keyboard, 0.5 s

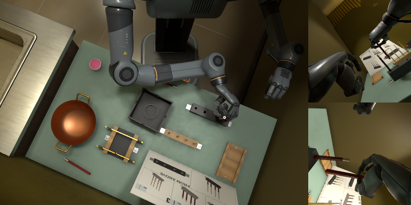R 270 975 91, -28 40 -88, 84 -35 -42, 0, tips 18 34 107, 25 54 109, 6 45 63, -14 43 57. L 468 1027 187, -32 65 -69, 27 76 59, 4, tips 17 -31 107, 25 -60 109, 6 -44 75, -13 -41 67. Base. Camera 1159, 0 99 16, 100 0 0

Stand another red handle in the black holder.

R> d7 f19 w14 k3 e3 j3 thumb -1 -3 1 index 0 2 1
